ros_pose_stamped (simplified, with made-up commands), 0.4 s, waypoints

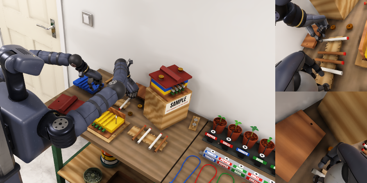R 681 -145 40, -2 21 -98, 11 -97 -21, 9, tips 15 30 124, 15 63 125, 6 44 74, -9 41 66, -21 40 59. L 556 18 92, 0 0 -100, -76 65 0, 9, tips 16 -30 124, 15 -63 125, 6 -44 74, -10 -40 66, -22 -39 60. Base. Camera -501 -908 1153, 68 41 -61, 56 -83 7
right_pose: {position: {x: 0.6809, y: -0.1446, z: 0.0400}, orientation: {x: -0.993, y: -0.058, z: 0.006, w: 0.104}}
right_gripper: {position: 0.0088}
right_thumb: {thumb_x: 0.0151, thumb_y: 0.0297, thumb_z: 0.1244}
right_index: {index_x: 0.0153, index_y: 0.0634, index_z: 0.1254}
right_middle: {middle_x: 0.0065, middle_y: 0.0436, middle_z: 0.0744}
right_ring: {ring_x: -0.0095, ring_y: 0.0405, ring_z: 0.0656}
right_little: {little_x: -0.0211, little_y: 0.0395, little_z: 0.0591}
left_pose: {position: {x: 0.5561, y: 0.0178, z: 0.0919}, orientation: {x: -0.417, y: 0.909, z: 0.000, w: 0.002}}
left_gripper: {position: 0.0088}
left_thumb: {thumb_x: 0.0155, thumb_y: -0.0297, thumb_z: 0.1239}
left_index: {index_x: 0.0155, index_y: -0.0634, index_z: 0.1253}
left_middle: {middle_x: 0.0062, middle_y: -0.0437, middle_z: 0.0744}
left_ring: {ring_x: -0.0097, ring_y: -0.0400, ring_z: 0.0662}
left_little: {little_x: -0.0216, little_y: -0.0394, little_z: 0.0600}
base: {forward: 0.0000, left: 0.0000, turn_left: 0.000}

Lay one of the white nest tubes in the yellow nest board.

right_pose: {position: {x: 0.6802, y: -0.1438, z: 0.0239}, orientation: {x: -0.993, y: -0.054, z: 0.006, w: 0.104}}
right_gripper: {position: 0.0044}
right_thumb: {thumb_x: 0.0151, thumb_y: 0.0347, thumb_z: 0.1244}
right_index: {index_x: 0.0153, index_y: 0.0584, index_z: 0.1254}
right_middle: {middle_x: 0.0064, middle_y: 0.0435, middle_z: 0.0743}
right_ring: {ring_x: -0.0095, ring_y: 0.0405, ring_z: 0.0657}
right_little: {little_x: -0.0209, little_y: 0.0395, little_z: 0.0591}
left_pose: {position: {x: 0.5562, y: 0.0177, z: 0.0918}, orientation: {x: -0.417, y: 0.909, z: 0.000, w: 0.002}}
left_gripper: {position: 0.0089}
left_thumb: {thumb_x: 0.0155, thumb_y: -0.0296, thumb_z: 0.1239}
left_index: {index_x: 0.0153, index_y: -0.0636, index_z: 0.1249}
left_middle: {middle_x: 0.0061, middle_y: -0.0438, middle_z: 0.0748}
left_ring: {ring_x: -0.0097, ring_y: -0.0399, ring_z: 0.0663}
left_little: {little_x: -0.0214, little_y: -0.0394, little_z: 0.0601}
